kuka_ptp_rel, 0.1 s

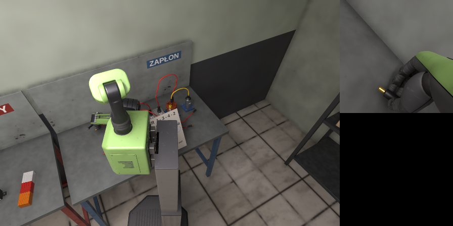R joints 13 32 47 -41 47, 450 -544 29, -11 -6 -99, 62 -78 -2, 9, tips 15 34 124, 24 59 126, 6 58 125, -11 43 55. Torso joints 937. Base. Camera -119 492 1348, 1 -67 -75, -100 0 -1

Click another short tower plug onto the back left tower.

PTP_REL {A1 1.51, A2 -0.47, A3 -2.08, A4 0.54, A5 -1.01}
GRIP(0.0)
